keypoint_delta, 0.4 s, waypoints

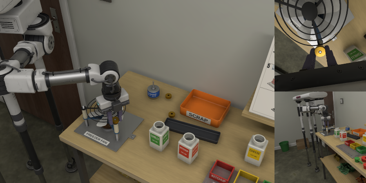R -125 877 882, 0 100 0, 89 0 46, 27. Base. Camera 998, -3 64 76, 100 5 0

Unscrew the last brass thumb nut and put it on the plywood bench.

R502500500538500503460500499 B500500500
